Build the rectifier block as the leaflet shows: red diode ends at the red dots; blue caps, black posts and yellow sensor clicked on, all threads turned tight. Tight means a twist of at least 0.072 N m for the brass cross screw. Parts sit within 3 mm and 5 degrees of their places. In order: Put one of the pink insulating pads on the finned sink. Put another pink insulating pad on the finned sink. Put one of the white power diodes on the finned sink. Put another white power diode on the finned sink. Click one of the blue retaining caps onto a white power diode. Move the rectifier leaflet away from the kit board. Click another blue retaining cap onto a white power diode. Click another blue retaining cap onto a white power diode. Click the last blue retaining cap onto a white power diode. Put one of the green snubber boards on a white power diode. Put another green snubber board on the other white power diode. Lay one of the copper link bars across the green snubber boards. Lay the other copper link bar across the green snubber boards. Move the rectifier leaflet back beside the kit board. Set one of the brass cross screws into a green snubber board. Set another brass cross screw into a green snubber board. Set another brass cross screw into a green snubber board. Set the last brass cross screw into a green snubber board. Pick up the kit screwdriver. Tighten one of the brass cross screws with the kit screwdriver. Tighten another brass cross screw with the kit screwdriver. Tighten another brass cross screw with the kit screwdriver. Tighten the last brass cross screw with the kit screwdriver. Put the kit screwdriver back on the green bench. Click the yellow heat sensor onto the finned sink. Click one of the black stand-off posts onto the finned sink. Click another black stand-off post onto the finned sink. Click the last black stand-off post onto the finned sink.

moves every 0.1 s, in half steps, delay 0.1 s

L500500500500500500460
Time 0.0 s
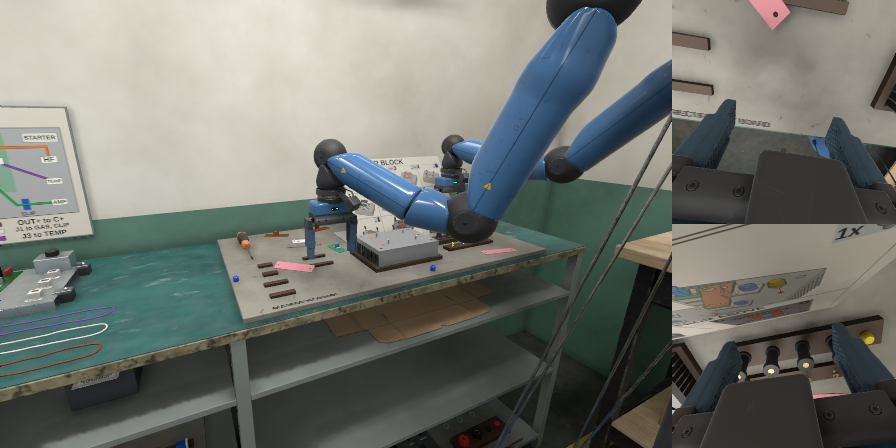C517 R598576531500600500592500539094e651526472 L498576440500600500592500539094e564542401

L485502511500482500460
L465508528500454500460
L439514549500438500460
L416522566500436500467
L412526571500434500500
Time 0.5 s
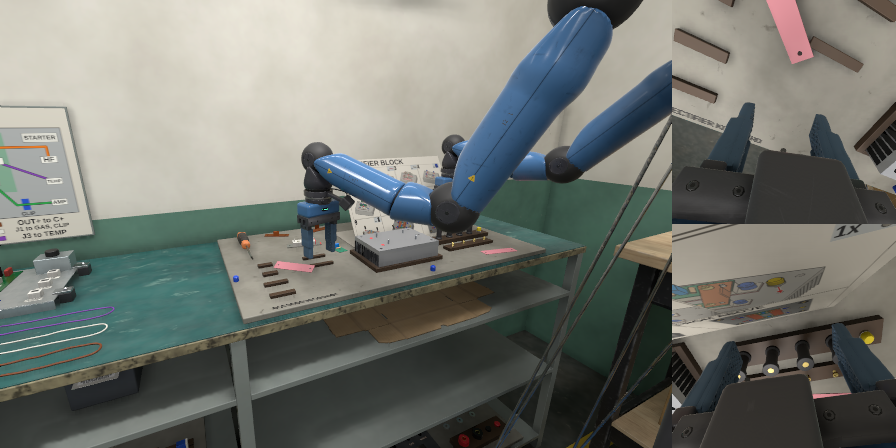C517 R598576531500600500592500539094e651526472 L488578448500600500573500568053e557539406

L420526565500434500500
L442528545501444502500
L467532524501458502500
L487524510501474502500
L497508504
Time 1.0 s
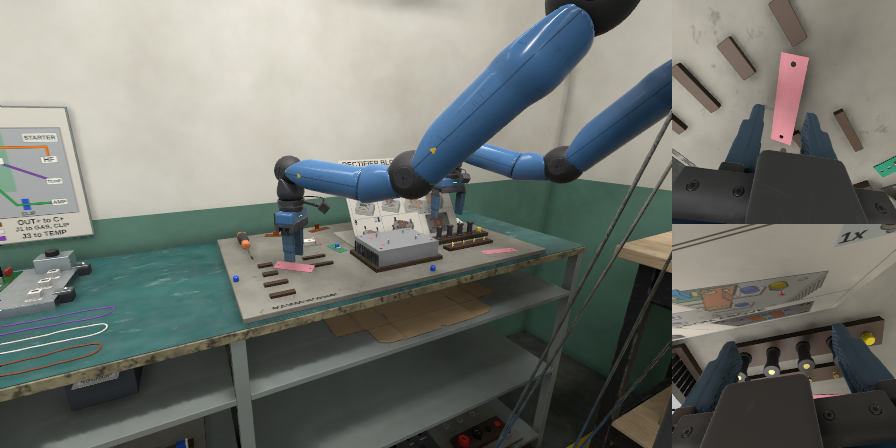C517 R598576531500600500592500539094e651526472 L472587461501600500531500595040e540525418

hold
hold
L498502501
L497516499
L496528497
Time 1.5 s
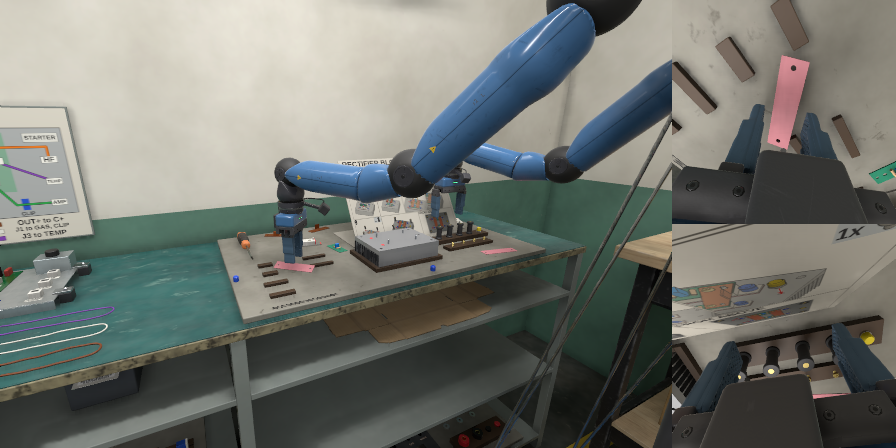C517 R598576531500600500592500539094e651526472 L472588461500600500529500596040e539524418

L499526498
L499518498
L499510494
L499504489
L497500488
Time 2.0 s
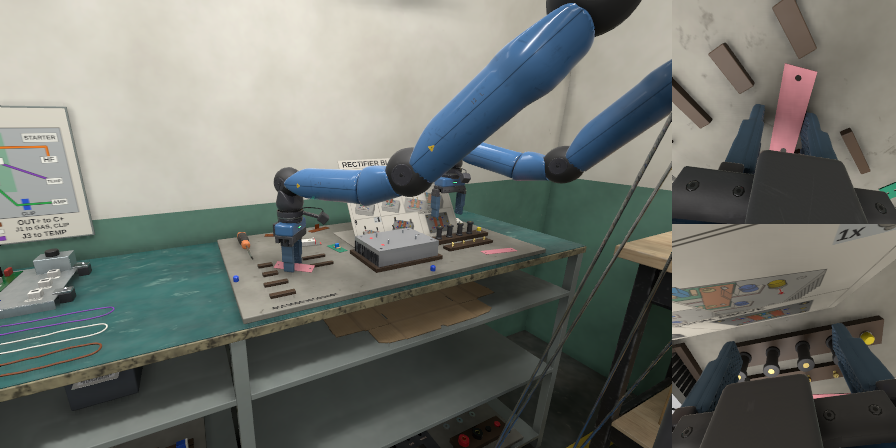C517 R598576531500600500592500539094e651526472 L471594460500600500529500596040e538523418

L497500488
L498500492
hold
L503498505
L503498512
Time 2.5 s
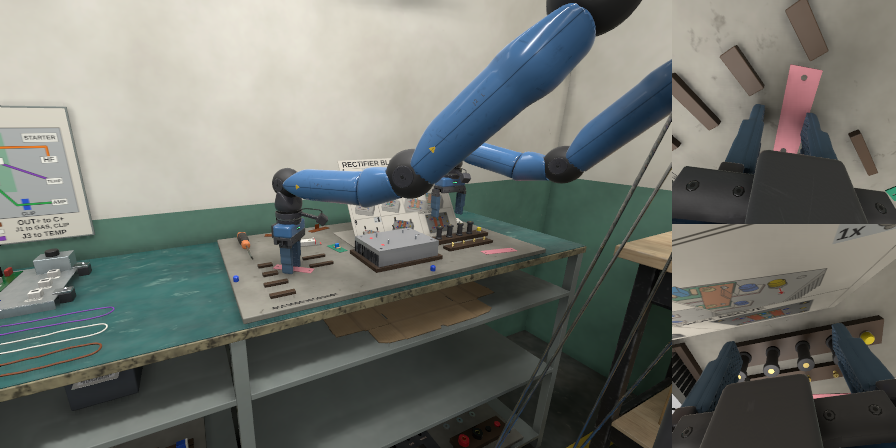C517 R598576531500600500592500539094e651526472 L471594458500600500529500596040e538524417

L502500510
L502500504
hold
hold
L501500502
L503502505
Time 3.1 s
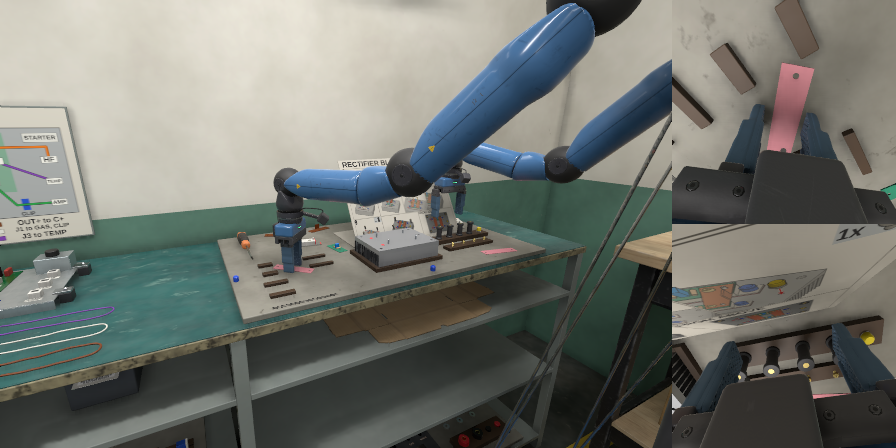C517 R598576531500600500592500539094e651526472 L471594460500600500529500596040e538524418

L502504504
L501506502
hold
hold
hold
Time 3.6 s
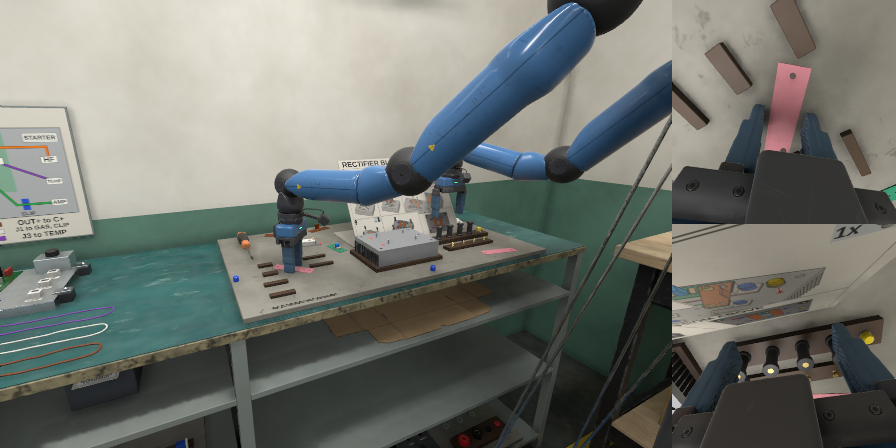C517 R598576531500600500592500539094e651526472 L471594460500600500529500596040e538523419

L500504500500500500476
hold
hold
hold
hold
hold
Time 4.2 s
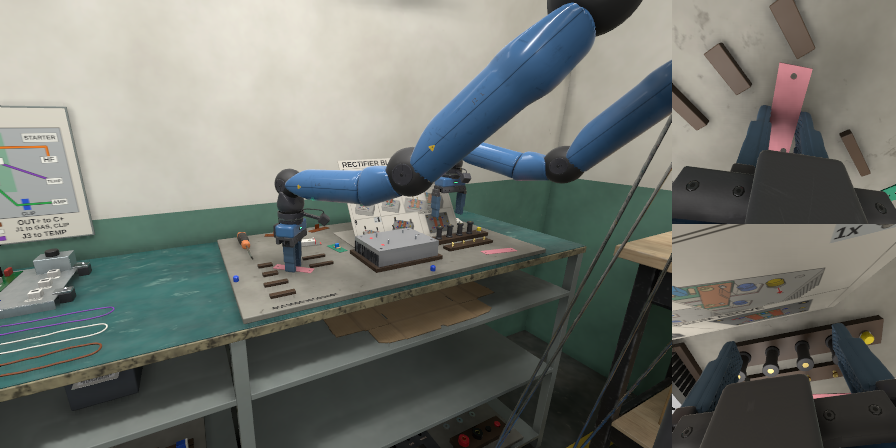C517 R598576531500600500592500539094e651526472 L471594461500600500529500596027e538523418

L502500499
L501488497
L505470502500496500500
L536454516500486500500
R502498499 L572448530500476500500
L597450540498472501500
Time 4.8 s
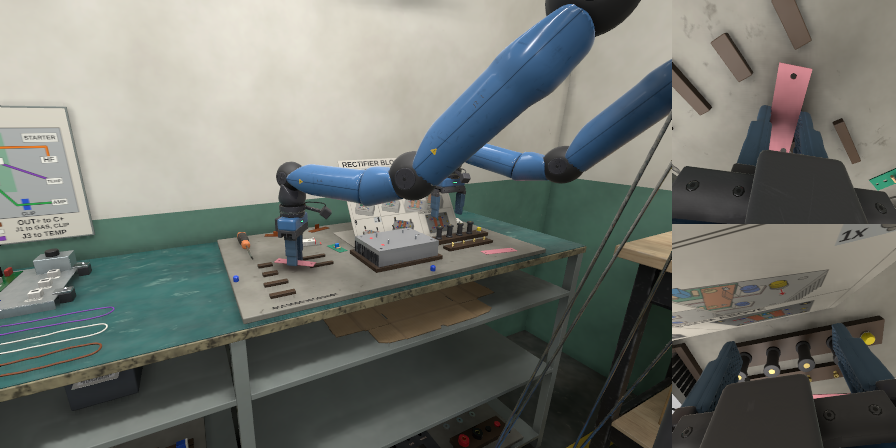C517 R598576531500600500592500539094e651526472 L475589462500600501524500597027e542526418

L611456547499472498500
L615462547499472498500
L615462547499470498500
L614462550499470498500
L616464549502470499500
